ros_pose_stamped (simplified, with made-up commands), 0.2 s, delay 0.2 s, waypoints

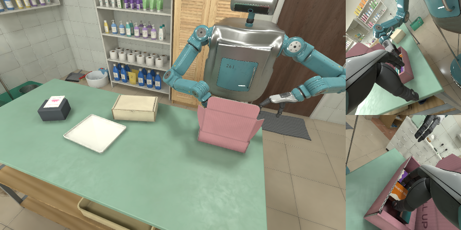R 424 -43 829, 3 5 -100, 0 100 5, 41, tips 15 13 124, 21 70 125, 4 70 125. L 349 194 913, 3 -14 -99, -17 98 -14, 82, tips 15 2 125, 21 -95 125, 5 -95 125. Base. Camera 1192 -54 1465, -74 -23 -63, -32 95 3
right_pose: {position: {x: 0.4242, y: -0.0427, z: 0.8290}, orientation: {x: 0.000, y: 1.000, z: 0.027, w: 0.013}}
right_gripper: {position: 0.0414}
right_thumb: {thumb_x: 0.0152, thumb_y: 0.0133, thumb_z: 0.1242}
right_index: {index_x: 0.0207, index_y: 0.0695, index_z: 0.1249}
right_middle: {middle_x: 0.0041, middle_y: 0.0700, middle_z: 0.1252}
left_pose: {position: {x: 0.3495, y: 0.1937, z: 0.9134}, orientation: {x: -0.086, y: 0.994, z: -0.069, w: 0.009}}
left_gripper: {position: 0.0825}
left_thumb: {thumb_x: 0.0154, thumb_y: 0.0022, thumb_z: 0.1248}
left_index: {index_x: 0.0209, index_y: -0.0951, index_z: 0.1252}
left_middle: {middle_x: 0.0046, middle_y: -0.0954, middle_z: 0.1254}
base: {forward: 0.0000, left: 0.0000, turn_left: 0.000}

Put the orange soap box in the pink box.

right_pose: {position: {x: 0.4239, y: -0.0435, z: 0.8225}, orientation: {x: 0.001, y: 1.000, z: 0.027, w: 0.014}}
right_gripper: {position: 0.0270}
right_thumb: {thumb_x: 0.0161, thumb_y: 0.0251, thumb_z: 0.1235}
right_index: {index_x: 0.0212, index_y: 0.0634, index_z: 0.1240}
right_middle: {middle_x: 0.0043, middle_y: 0.0659, middle_z: 0.1245}
left_pose: {position: {x: 0.3503, y: 0.1936, z: 0.9133}, orientation: {x: -0.086, y: 0.994, z: -0.069, w: 0.009}}
left_gripper: {position: 0.0831}
left_thumb: {thumb_x: 0.0145, thumb_y: 0.0029, thumb_z: 0.1238}
left_index: {index_x: 0.0209, index_y: -0.0953, index_z: 0.1252}
left_middle: {middle_x: 0.0046, middle_y: -0.0952, middle_z: 0.1254}
base: {forward: 0.0001, left: 0.0000, turn_left: 0.000}
